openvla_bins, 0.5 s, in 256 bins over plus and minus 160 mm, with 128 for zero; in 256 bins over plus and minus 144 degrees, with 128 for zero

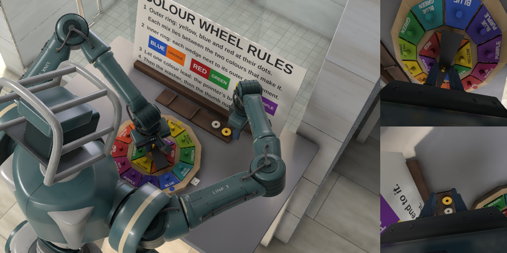R 160 14 1600, -4 55 83, -57 67 -47, 38. L -115 60 1559, 1 42 91, -90 40 -17, 25. Base. Camera 1401, 4 -55 -83

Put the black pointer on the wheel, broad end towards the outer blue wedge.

128 128 128 128 128 128 87 125 126 132 124 127 128 34 128 128 128
